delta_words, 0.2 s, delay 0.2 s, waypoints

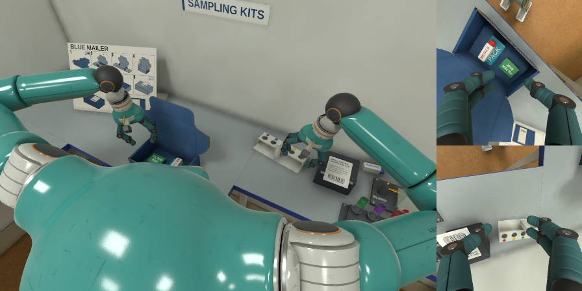R 241 567 489, -15 96 22, -80 -25 54, 59, tips 0 -39 145, 12 38 147, -12 37 146. L -261 566 571, 13 99 5, -98 13 -17, 50, tips 0 34 145, 12 -33 146, -12 -33 146. Base. Camera 724, -1 72 69, 100 1 0

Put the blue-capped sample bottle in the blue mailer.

R left 1 away 1 tipaway 0 open 1t500500500i500500500m500500500 L right 0 open 1t500500500i500501500m500501500 B507483507
